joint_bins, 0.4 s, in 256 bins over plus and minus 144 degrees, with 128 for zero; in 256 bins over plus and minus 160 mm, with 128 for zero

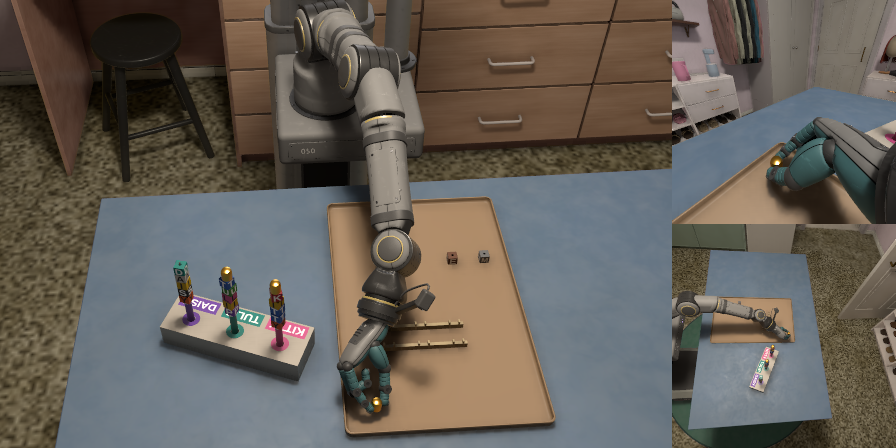R joints -15 68 -16 52 129 -23 -40, 769 22 870, 66 26 -71, 37 -93 1, 5, tips 13 26 105, 14 49 106, 6 37 57. Torso joints 514. Base. Camera 1371 -81 1852, -70 5 -71, 8 100 0

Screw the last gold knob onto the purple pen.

131 121 135 125 131 118 119 0 128 128 128 128 128 128 128 128 128 128 128 128 128
